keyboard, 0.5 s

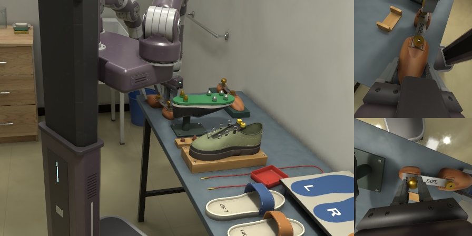R 35 690 1545, 1 100 1, -74 0 67, 26. L -46 739 1689, 39 71 -59, -83 0 -55, 73. Base. Camera 1563, 4 44 89, 100 -10 0

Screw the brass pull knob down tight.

R> d1 e63 x26
